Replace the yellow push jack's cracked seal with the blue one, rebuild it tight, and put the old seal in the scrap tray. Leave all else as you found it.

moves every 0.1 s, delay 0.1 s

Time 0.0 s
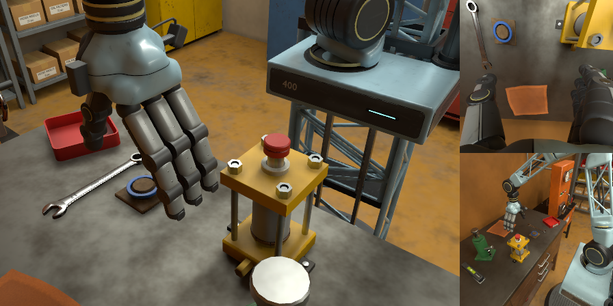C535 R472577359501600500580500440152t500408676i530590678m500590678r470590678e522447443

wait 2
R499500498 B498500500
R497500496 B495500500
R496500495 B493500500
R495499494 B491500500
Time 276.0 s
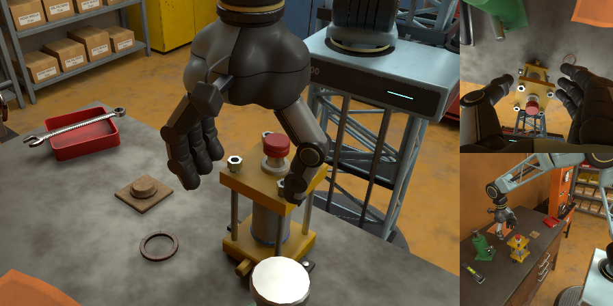C535 R505571345501600501412500548090t500442676i530554678m500555678r470555678e553453438

R498500498500508500500
R499500499500504500500
R499500500500502500500
hold
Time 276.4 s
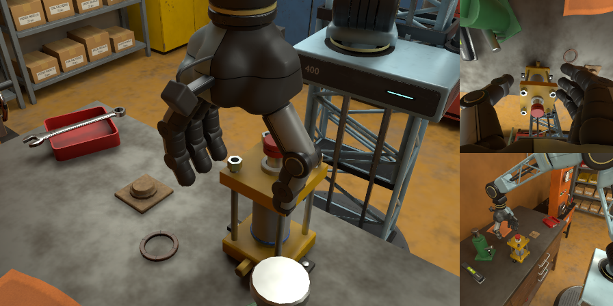C535 R504571344501600501421500561090t500442676i530555678m500555678r470555678e553453436

hold
hold
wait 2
R500508499
R500515499
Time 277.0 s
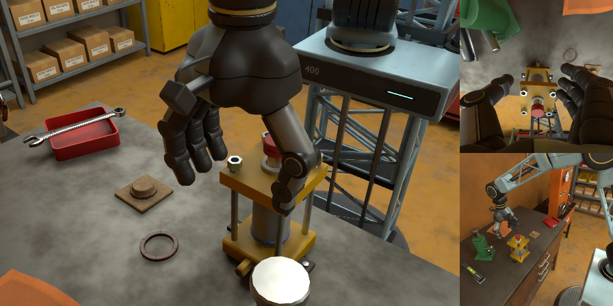C535 R504571344501600501421500562090t500442676i530555678m500555678r470555678e553453436

R500515499
R503509503
R514503517
R526501532
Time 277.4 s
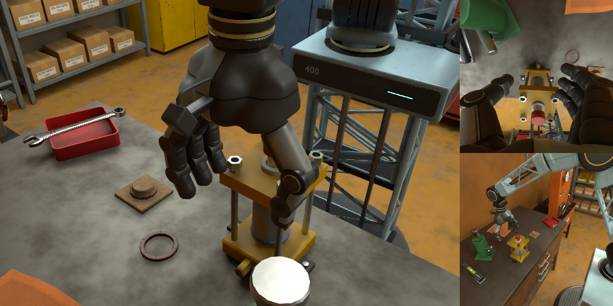C535 R504576344501600501421500562090t500442676i530555678m500555678r470555678e553454435

R535500543
R536499544r500493500
R536500543m500493500r500498500
R536500543
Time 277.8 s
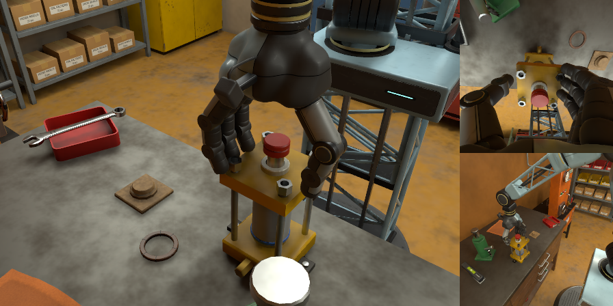C535 R515576359500600500421500561093t500442676i530560678m500558678r470556678e559447447

R538499543i500495500m500499500r500495500
R532499541
R511499527m500494500
R489500508m500498500
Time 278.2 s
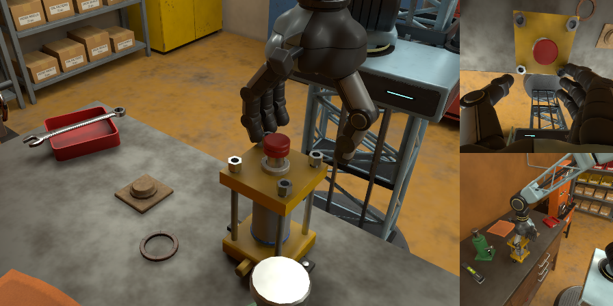C535 R528576376500600500421500561091t500442676i530562678m500557678r470556678e566441464

R470501481501501499500
R463501463
R462500454
R458500452t500505500
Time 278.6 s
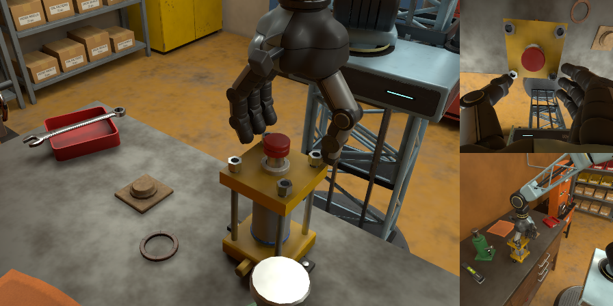C535 R521576371502600501421501561094t500438675i530555678m500555678r470556678e563443457

R460500453
R466500454i500501500
R477499460
R495500473
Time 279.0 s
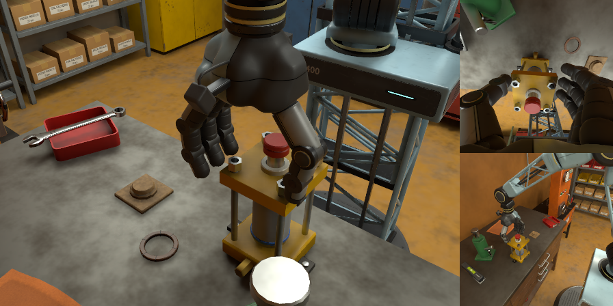C535 R506576352501600501421500561092t500440675i530555678m500555678r470556678e554451440

R517499501
R529499526
R534499542
R537499544r500493501
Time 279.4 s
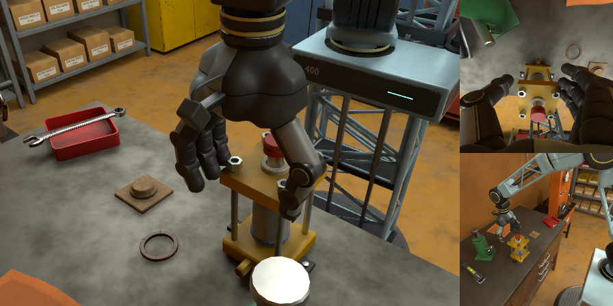C535 R508577350501600501421500561090t500442675i530556678m500555678r470561678e556451439

R538501544r500498500
R536500544i500495500
R538499544i500494500
R532499541i500498500m500497500
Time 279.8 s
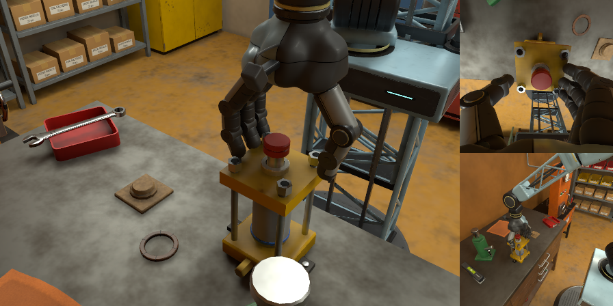C535 R522576367501600500421501561093t500443675i530557678m500558678r470558678e563444455

R511500527m500494500
R490500509i500493500m500498500
R471501482
R464501464i500499500m500501500
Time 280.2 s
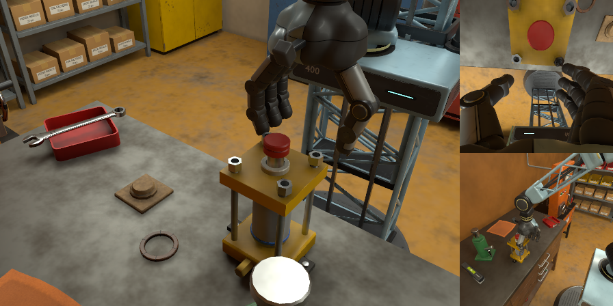C535 R527576378500600500421501562089t500443675i530556678m500555678r470556678e566441465

R462500454
R458500452
R460500453
R466500454
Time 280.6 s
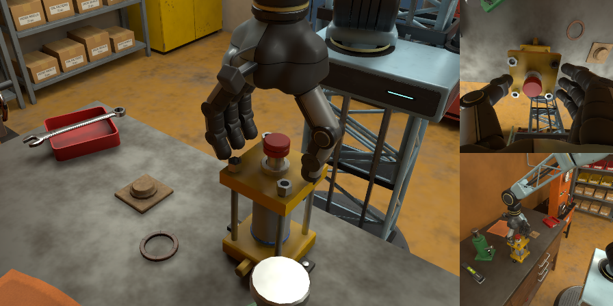C535 R512576361501600501421500562091t500441675i530555678m500556678r470556678e559447448

R477499460
R495501474
R517499501
R529499526
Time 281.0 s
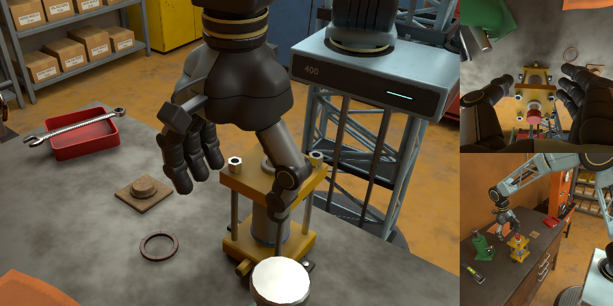C535 R503577346502600501421501562091t500442675i530555678m500556678r470556678e553454435

R535499542
R537499544r500493500
R537500543m500493500r500498500
R537500544
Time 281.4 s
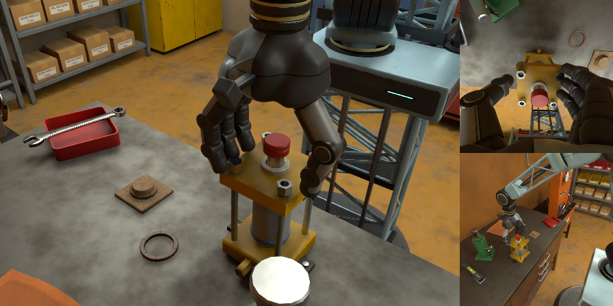C535 R515576359500600500421500561093t500442675i530560678m500558678r470556678e560447447

R538500544i500495500m500499500
R532500541
R511500527m500494500
R490500509m500498500
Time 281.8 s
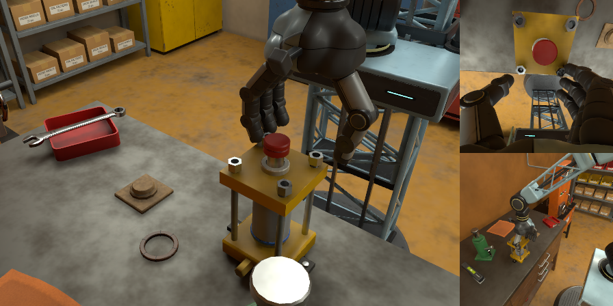C535 R528576375500600500421500561091t500443675i530562678m500557678r470556678e567442463

R471500482
R464500463
R462500454
R458500453
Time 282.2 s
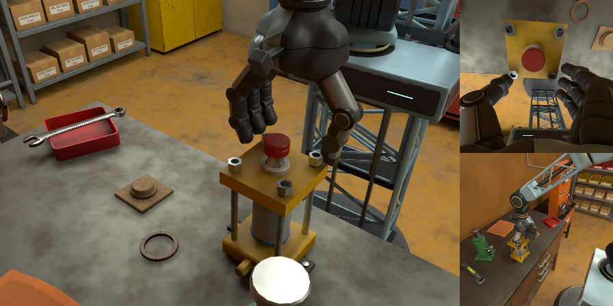C535 R521576371502600501421501561094t500438675i530555678m500555678r470556678e564443457

R460501453
R466500454
R477499461
R496500474
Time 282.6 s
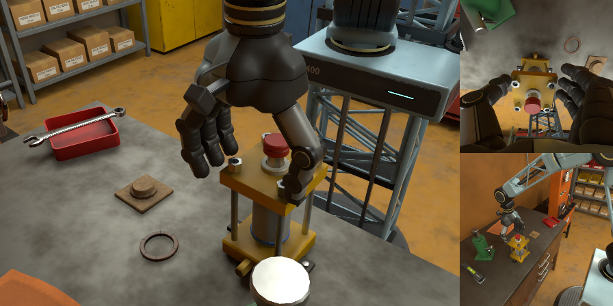C535 R506576352502600501421500561092t500440675i530555678m500555678r470556678e555452439

R517499501
R529500526
R534500542
R537498544r500493501
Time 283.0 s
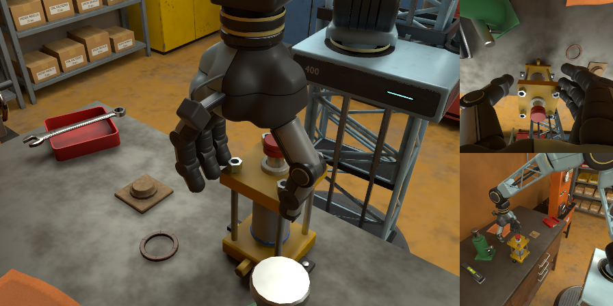C535 R508577350501600501421500561090t500442675i530555678m500555678r470561677e556452438

R537500543r500498500
R537500544
R538500544r500495500
R533500541
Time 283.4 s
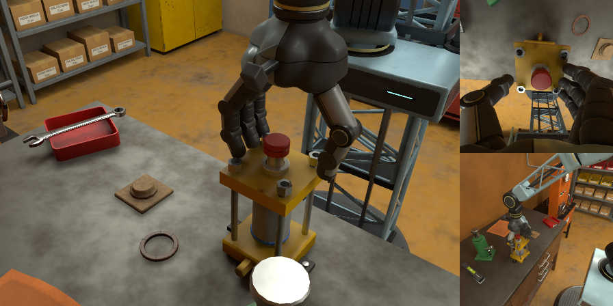C535 R522577367501600500421501561093t500442675i530557678m500558678r470558678e564444455

R511500527
R489500509
R470500482
R463501464
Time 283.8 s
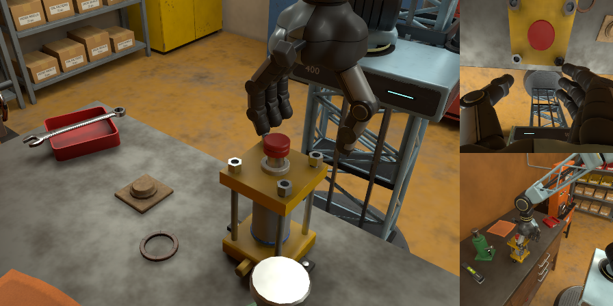C535 R527576378500600500421501562090t500443675i530556678m500556678r470556678e567441464

R463500454
R461500455
R475500472
R492500489
